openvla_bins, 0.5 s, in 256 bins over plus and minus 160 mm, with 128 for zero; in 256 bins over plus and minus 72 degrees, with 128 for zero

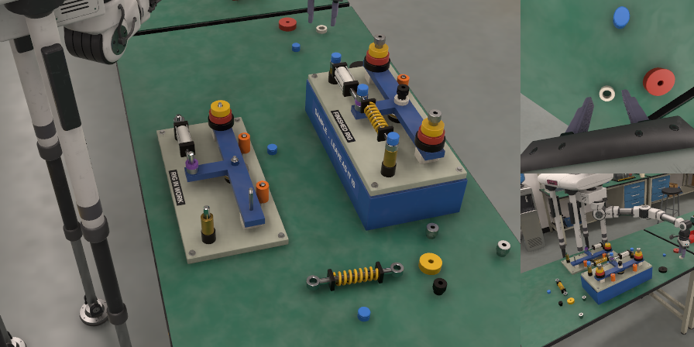R 170 -423 1944, 0 74 68, -96 -18 20, 52. Base. Camera 1837, -1 -74 -67

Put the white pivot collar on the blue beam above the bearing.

128 137 136 128 128 128 97 128 128 128
